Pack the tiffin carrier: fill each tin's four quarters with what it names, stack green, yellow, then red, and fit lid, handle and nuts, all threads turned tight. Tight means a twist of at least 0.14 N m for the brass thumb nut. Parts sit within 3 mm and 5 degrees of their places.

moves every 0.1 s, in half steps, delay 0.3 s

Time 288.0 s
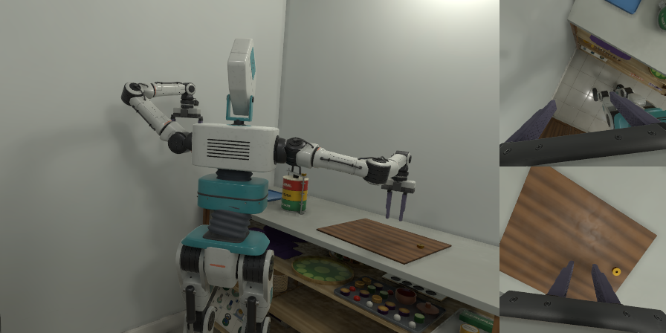C509 R664612627499600500585501447043e618552568 L423549702500600500597500476128e372494648

R552540449499474498500e510494517
R532538469499484498500
R515528487500492498500
R507512496
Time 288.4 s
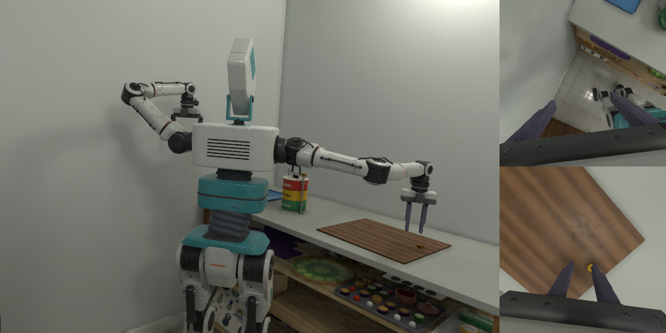C509 R681621610500600500597501475043e618552569 L423549702500600500597500476128e372494648

hold
hold
hold
hold
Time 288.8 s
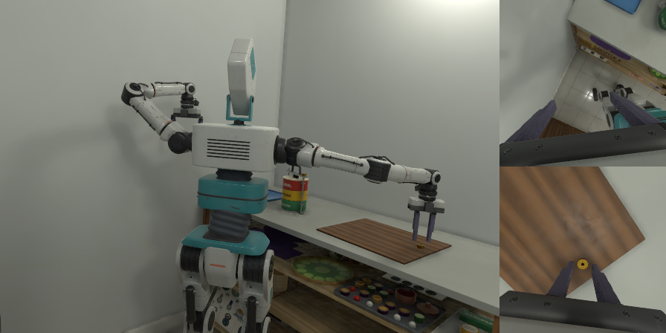C509 R686627605500600500598500482043e619551571 L423549702500600500597500476128e372494648

R500502502
hold
hold
hold
R498514500
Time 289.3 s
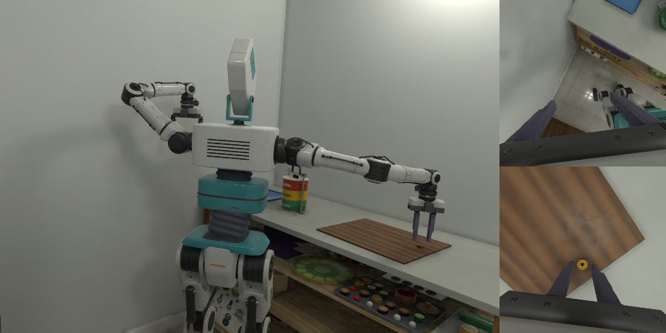C509 R686627606500600500598500482043e619551571 L423549702500600500597500476128e372494648

R498528500500498500500
R498532500
R500528500
R500518500
hold
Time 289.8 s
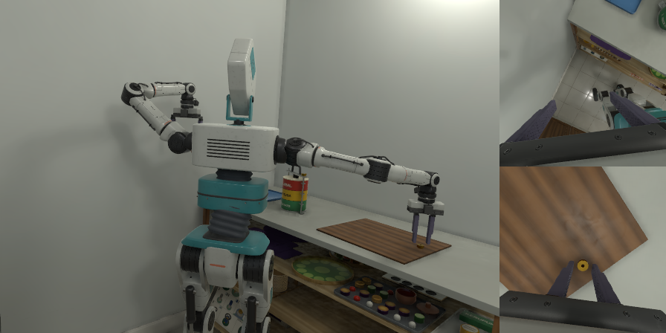C509 R686630606500600500599500483043e619551572 L423549702500600500597500476128e372494648

hold
R500498500500500500460
R500500500500500502460
R500500500500500502460
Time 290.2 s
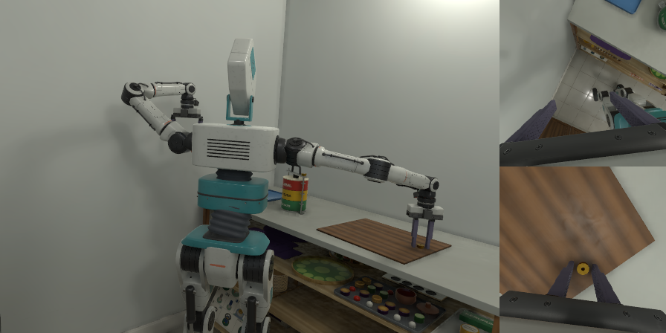C509 R686634606500600500599500483043e619551572 L423549702500600500597500476128e372494648

hold
R500500500500500500474
hold
hold
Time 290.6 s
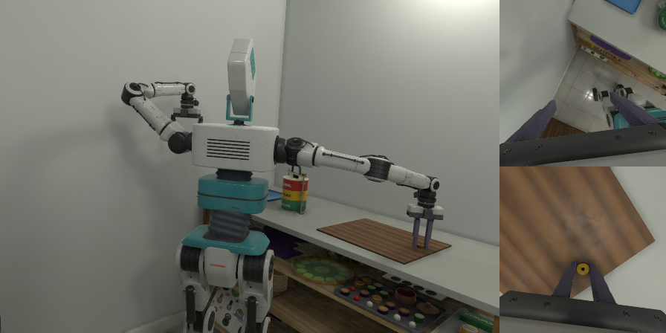C509 R686634606500600500599500483026e620551573 L423549702500600500597500476128e372494648

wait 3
R500480500
R498460501500498500500
R488444516500482500500
R478436532500464500500
R470440538498454500500
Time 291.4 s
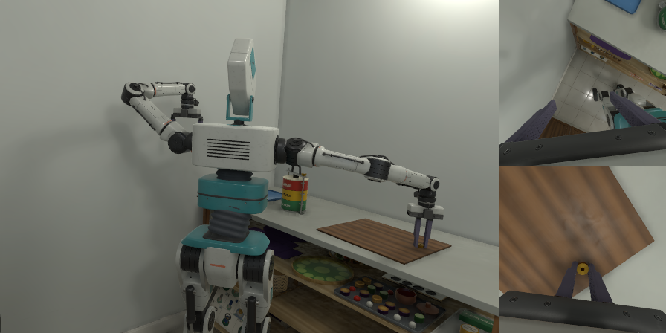C509 R686634606500600500599500483026e620551573 L423549702500600500597500476128e372494648

R468450539498450500500
R475466533500460502500
R484480523501474502500
R493490513
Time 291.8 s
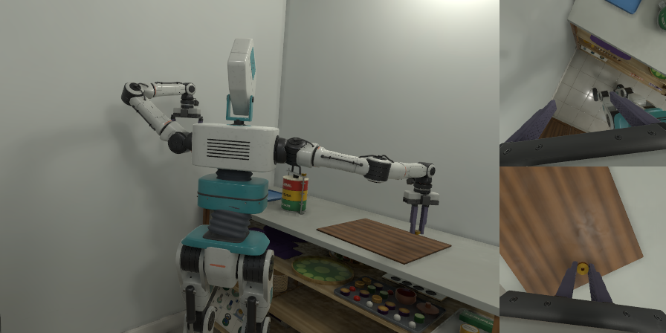C509 R681619611501600500600499507026e618550570 L423549703500600500597500476128e372494648

R497496503500498500500
R500500500
hold
hold
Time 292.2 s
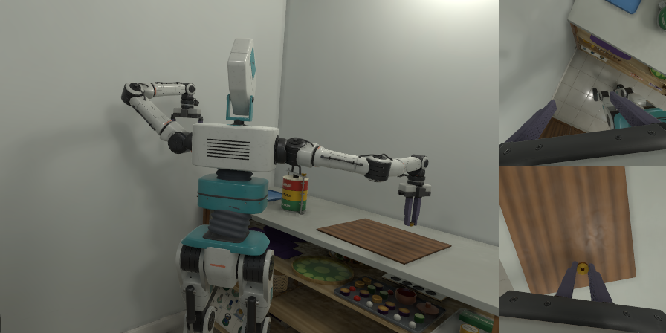C509 R677614617500600500596500528026e619550570 L423549703500600500597500476128e372494648

hold
B500500503
B500500510
B500500521
R500498502 L498500500 B500500532
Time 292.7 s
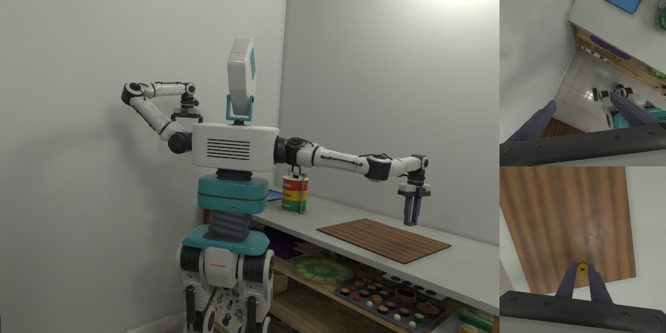C509 R677614617500600500596500528026e619549570 L423549702500600500597500476128e372494648

R499498504 B500500542
R500500502500498500500 B500500550
R500500502e500508502 B500500558
L498500500 B500500565
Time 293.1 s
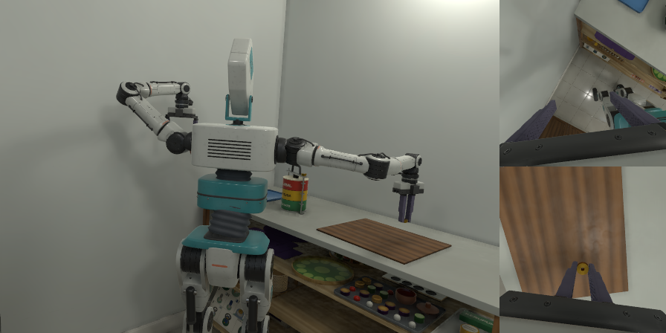C509 R676614632500600500594500535026e620549578 L415549697500600500599500484128e370494641

B500500570
B500500574
B500500576
L500500498 B500500577
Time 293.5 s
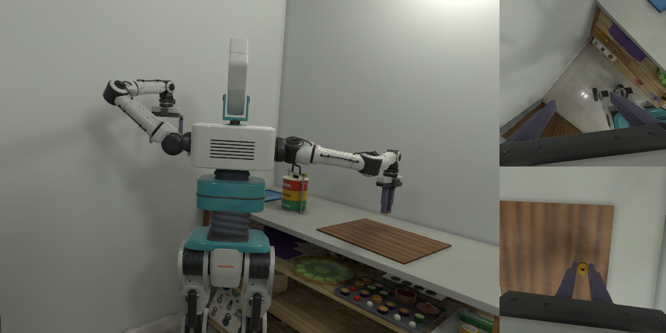C509 R667614667500600500585500553026e622550602 L398549682500600500600500503128e364494620

B500500576
B500500573
R500500500 B501500568
B501500563
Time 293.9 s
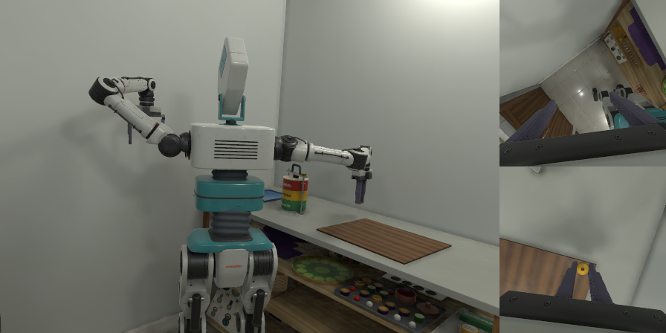C509 R646614708500600500570500571026e619550634 L382549659500600500597500526128e363494591

L500500502 B500500556
B500500548
B500500539
R502500499 L501500502 B500500529
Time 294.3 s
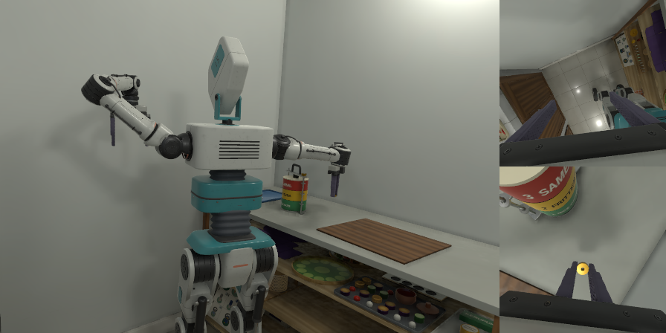C509 R621614739500600500554500584026e608550662 L372550637500600500589500546128e369494565

B500500518
B500500508
R502500499
hold
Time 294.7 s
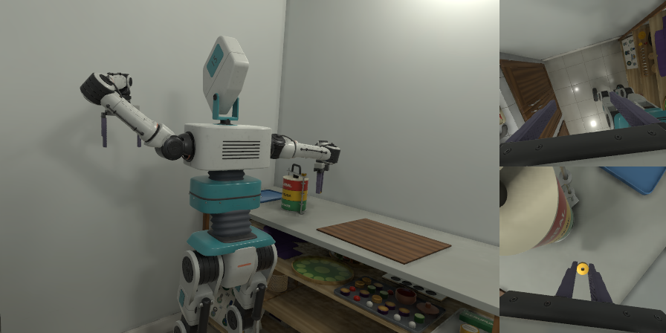C509 R605614753500600500544500590026e600550677 L369550624500600500583500555128e374494551

hold
hold
R488486507500488500500
R475470519500474500500
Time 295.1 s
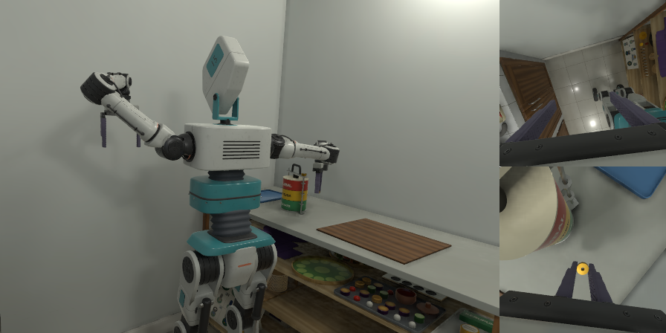C509 R605614753500600500544500590026e599550678 L369549623500600500583500556128e375494549

R458452529500460500500
R447438532500448500500
R439428532500440500500
R433426529500436500500
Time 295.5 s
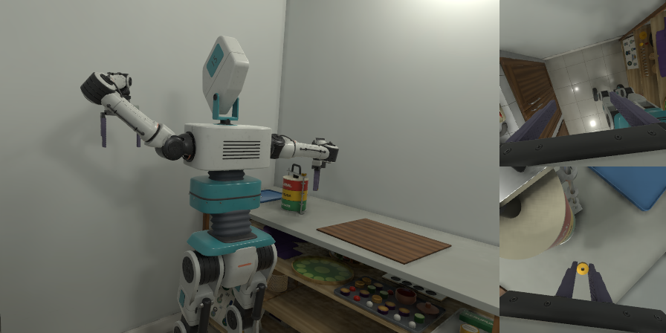C509 R601610756500600500531500595026e598549680 L369549623500600500583500556128e375494549

R431424522500434500500
R431424514500434500500
R431424497498436500500
R430428483498438500500
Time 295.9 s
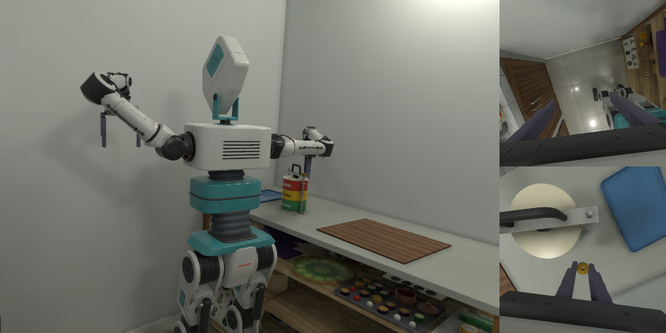C509 R587594763500600500484500599026e594544688 L369550623500600500583500556128e375494549

R430442475500438500500
R433460471500440502500
R456494479498460501500
R480524491498482501500
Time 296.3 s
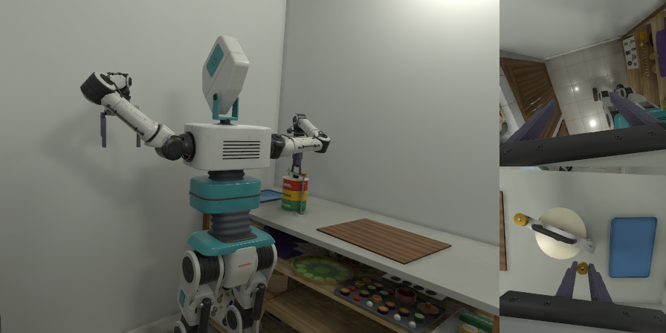C509 R571577761501600500439500579026e590539694 L369550623500600500583500556128e375494549

R493526496
R498512500
hold
hold
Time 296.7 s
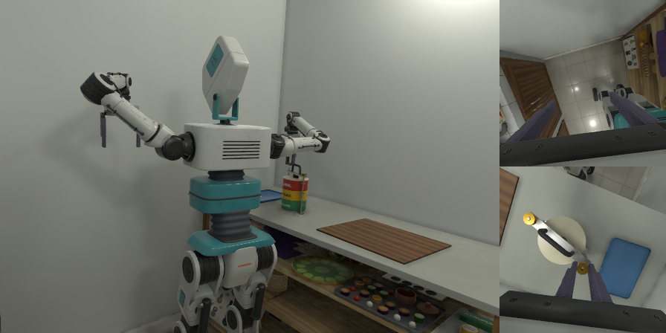C509 R563577758500600499421500561026e590539694 L369550623500600500583500556128e375494549

hold
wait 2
R502498499
hold
hold
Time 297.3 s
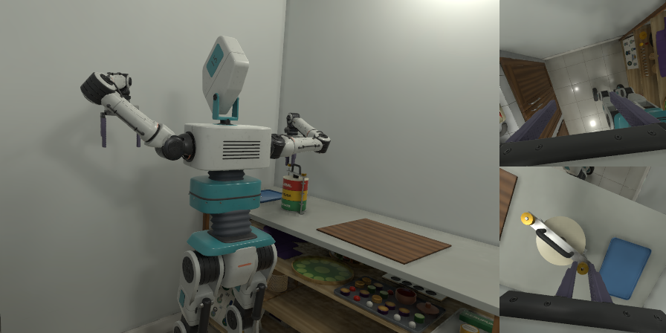C509 R562578758500600499421500561026e590539694 L369549623500600500583500556128e375494549

hold
R495500503500498498500
R493502504
R495502503500498500500
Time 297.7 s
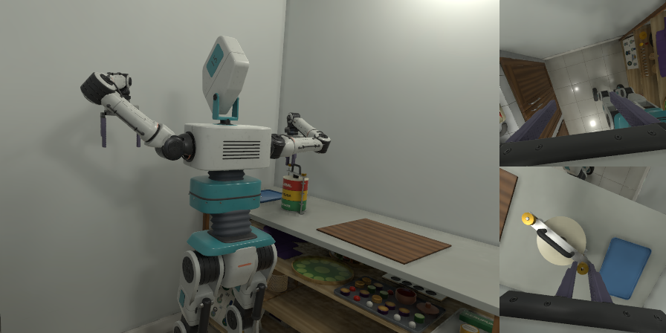C509 R563578757500600499421500561026e590539694 L369549623500600500583500556128e375494549

R498500501
hold
hold
R500502500
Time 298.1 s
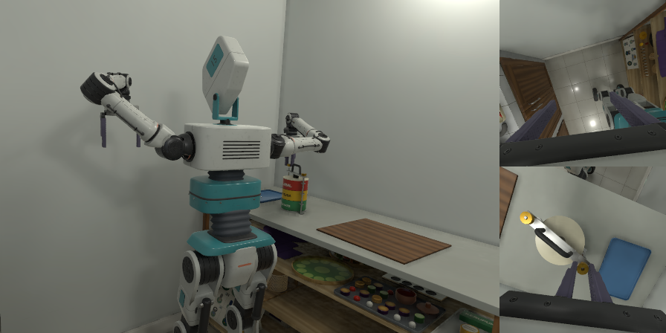C509 R562578758500600500420501560026e590539694 L369550623500600500583500556128e375494549

R500504500
R500504500
R500504502500502500500
R500508500
R500512500
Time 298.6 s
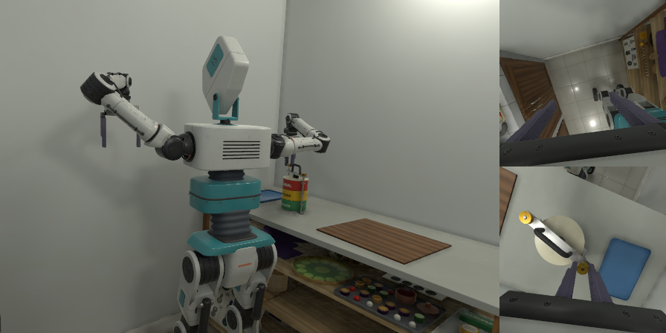C509 R562579758500600500420500560026e590539694 L369550623500600500583500556128e375494549

R500508500
hold
hold
R500500500500490500500
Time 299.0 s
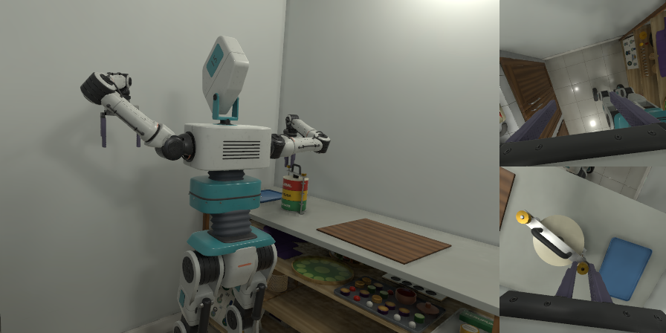C509 R562581758500600500421501561026e590539694 L369550623500600500583500556128e375494549

R500502500500476500500
R500506500500462500500
R500510500500456500500
R500510500500470500500
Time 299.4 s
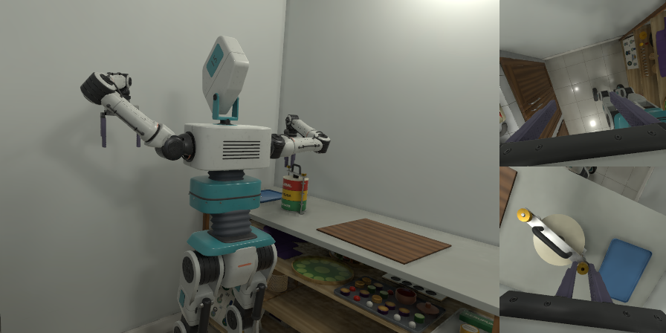C509 R562581758500600500417500556026e590539694 L369550623500600500583500556128e375494549

R500508500
R500506500
R498502500500508500500
R498502500500548500500
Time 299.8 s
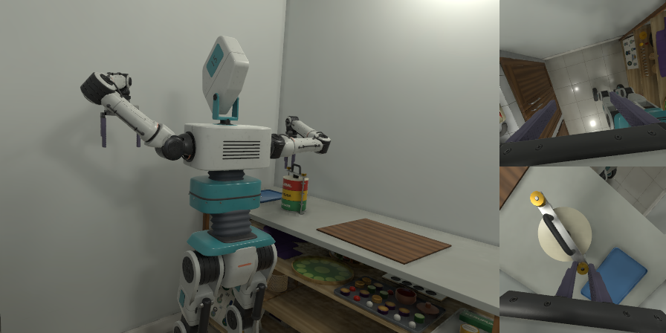C509 R562583758500600500406500534025e591540693 L369549623500600500583500556128e375494549

R498502500500590500500
R498502500500608500500
R498502500500610500500
R498502501500610500500
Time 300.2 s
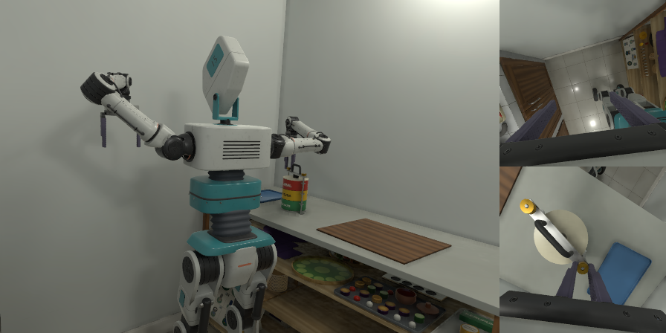C509 R562583758500600500417500556025e591540693 L369549623500600500583500556128e375494549

R498502501500612500500
R498502501500612500500
R498502501500612500500
R498502501502612500500
